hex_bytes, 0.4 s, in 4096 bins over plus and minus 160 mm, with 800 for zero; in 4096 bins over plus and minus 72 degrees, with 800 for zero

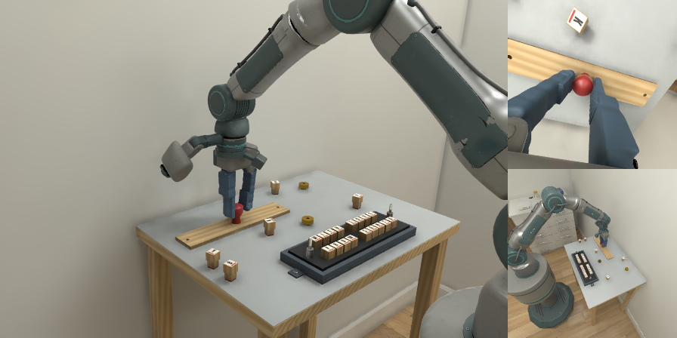R -42 452 983, 0 100 -1, -75 0 -66, 30. Camera 494, 1 34 94, 100 -2 0

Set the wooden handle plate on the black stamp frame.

7FF8077B07FC803800C72
